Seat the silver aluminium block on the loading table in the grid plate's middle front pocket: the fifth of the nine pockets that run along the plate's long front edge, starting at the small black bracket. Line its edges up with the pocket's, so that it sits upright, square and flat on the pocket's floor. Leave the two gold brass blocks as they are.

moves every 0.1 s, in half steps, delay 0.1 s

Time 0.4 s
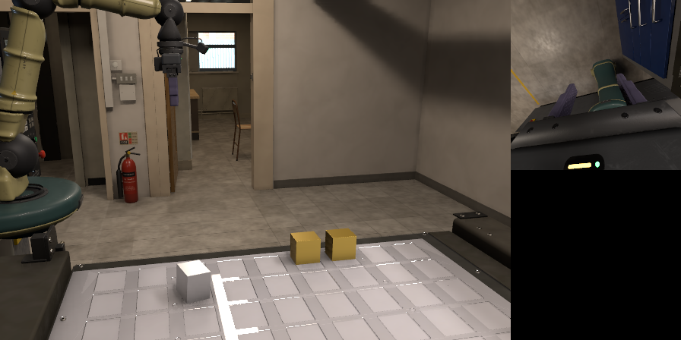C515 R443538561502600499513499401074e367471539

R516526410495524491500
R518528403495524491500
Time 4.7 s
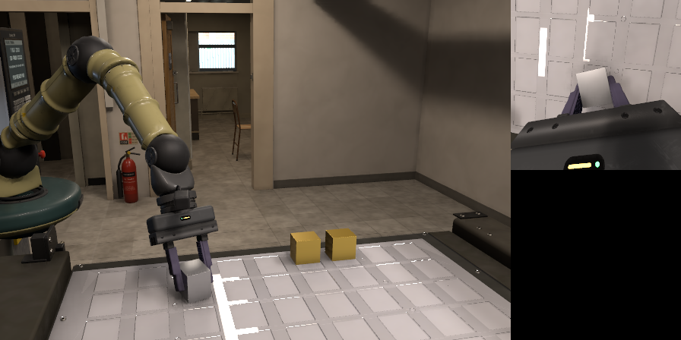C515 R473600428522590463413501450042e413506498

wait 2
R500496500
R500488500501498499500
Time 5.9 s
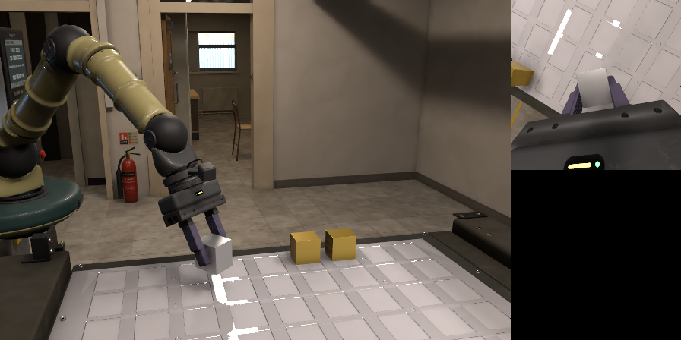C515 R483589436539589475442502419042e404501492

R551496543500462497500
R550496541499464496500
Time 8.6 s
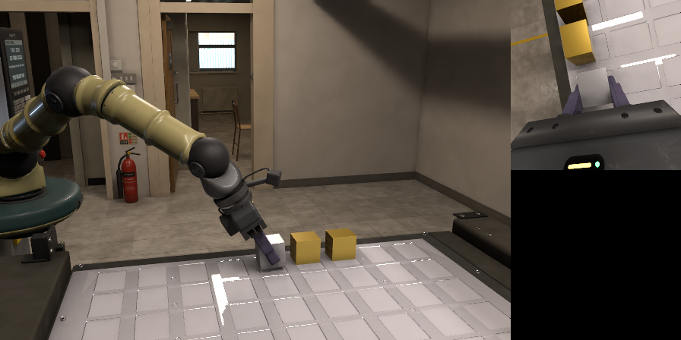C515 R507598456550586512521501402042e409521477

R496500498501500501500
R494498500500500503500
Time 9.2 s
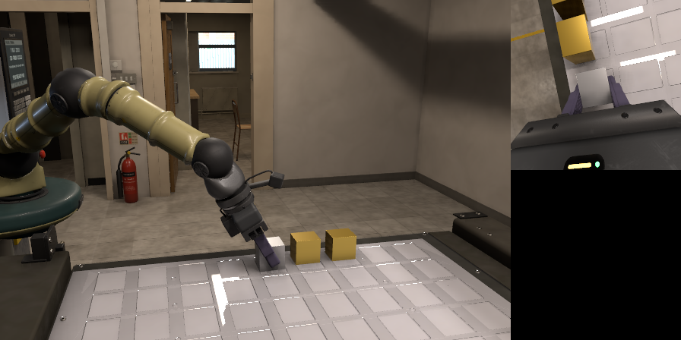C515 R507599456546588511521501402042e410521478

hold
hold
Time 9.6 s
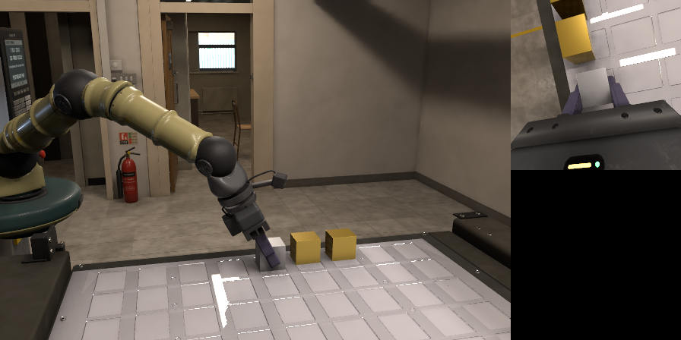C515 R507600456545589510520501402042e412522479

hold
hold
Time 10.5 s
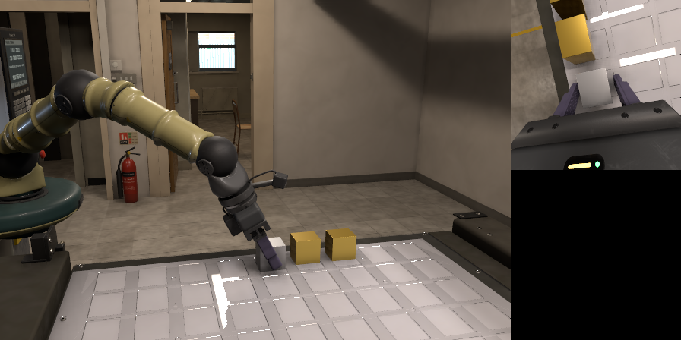C515 R507600456544589510520501402062e412522479

R483470496
R471446491
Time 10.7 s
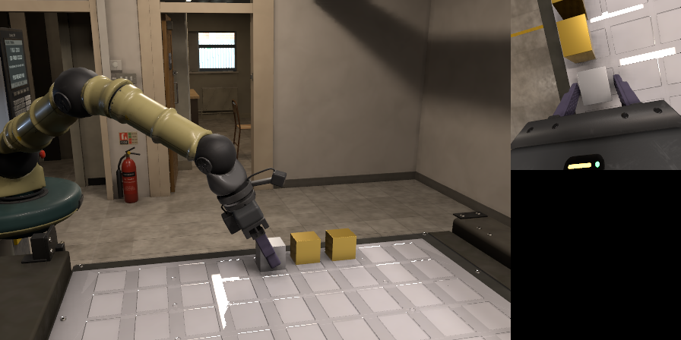C515 R506598456544589510520501402062e411521479

R459428491500500500540
R450420489501500501540
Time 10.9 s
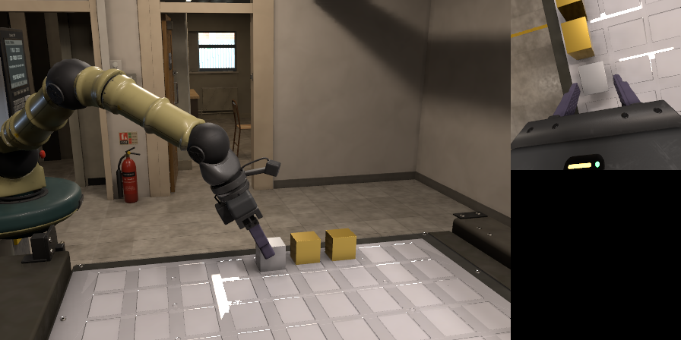C515 R502591455544589510520501402062e408517479

R447424489501500501540
R450438489500500500523
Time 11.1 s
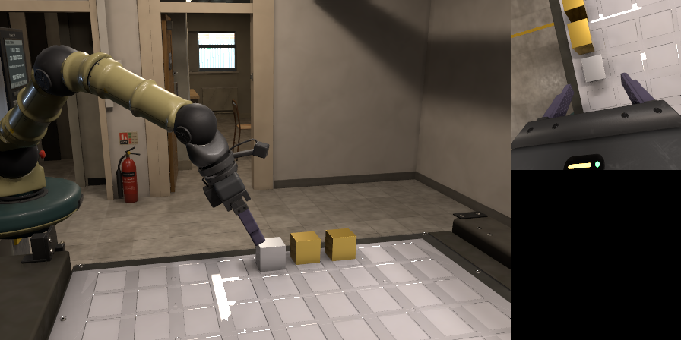C515 R497583454544589510520501402099e403511479

R459454491
R472470496
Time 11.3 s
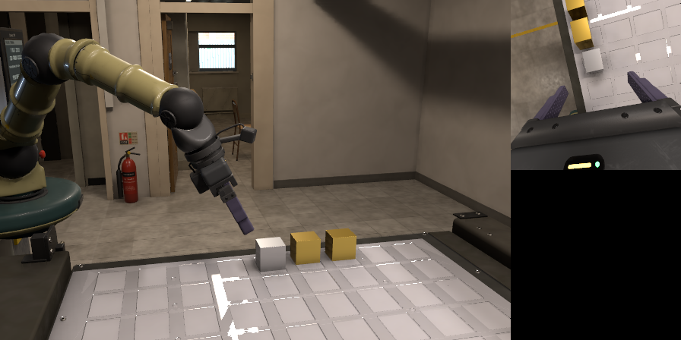C515 R491577453544589510520501402110e398505480

R485484498
R493494498
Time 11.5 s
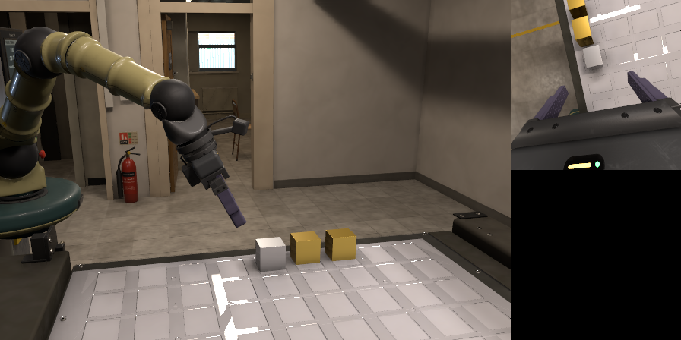C515 R489574452544589510520501402110e395502480

hold
hold
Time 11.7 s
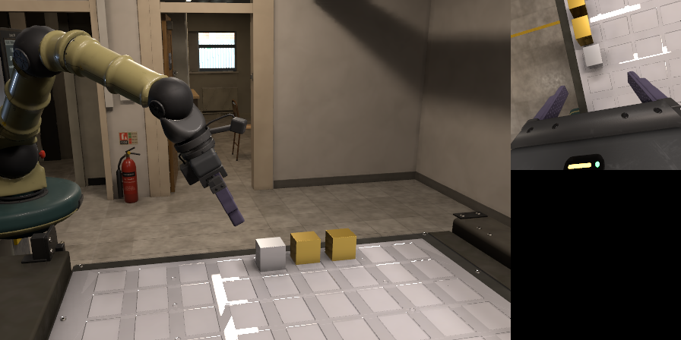C515 R488573452544589510520501402110e394502480

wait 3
R501500499
hold
R500500500
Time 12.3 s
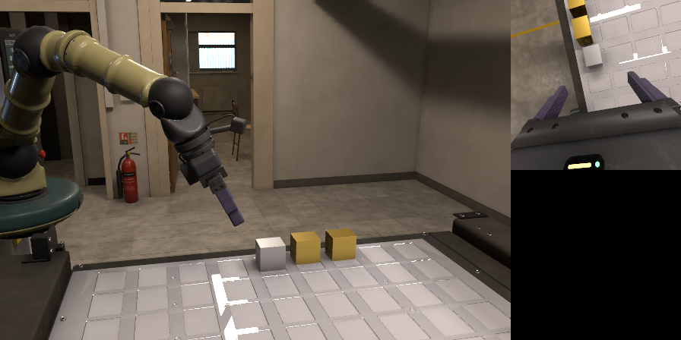C515 R489573452544589510520501402110e395502480

hold
hold
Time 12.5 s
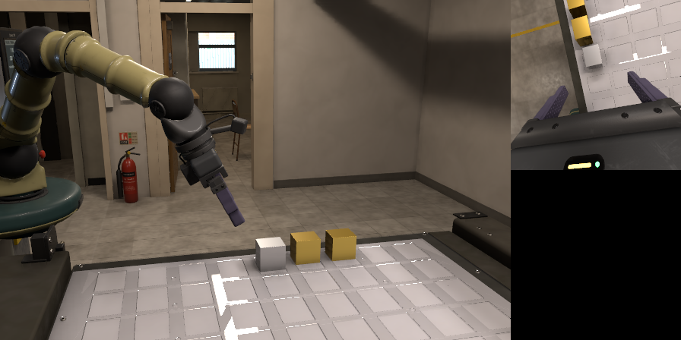C515 R489574452544589510520501402110e395502480

hold
hold
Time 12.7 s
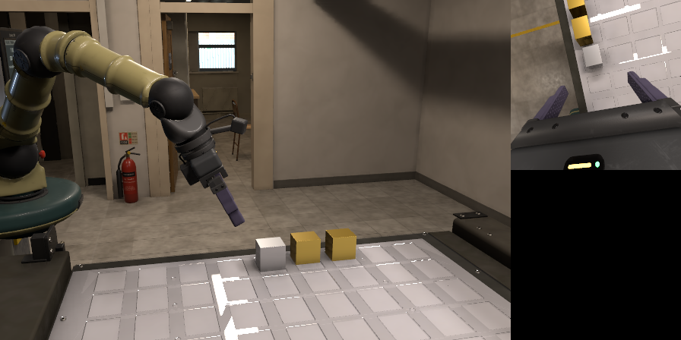C515 R489573452544589510520501402110e395502480

hold
hold
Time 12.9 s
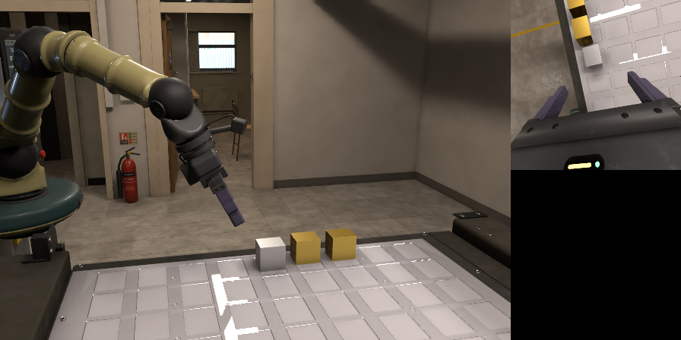C515 R489573452544589510520501402110e395502480

hold
hold
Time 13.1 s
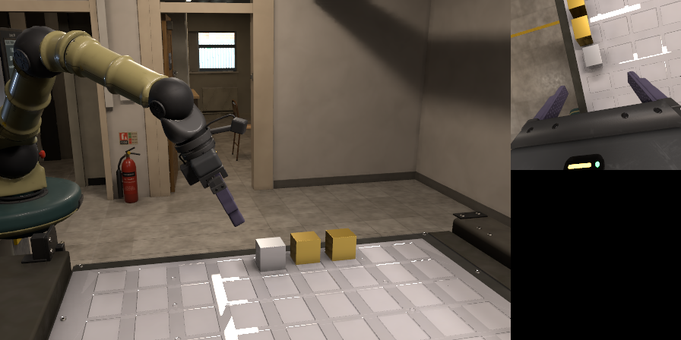C515 R489573452544589510520501402110e395502480

done
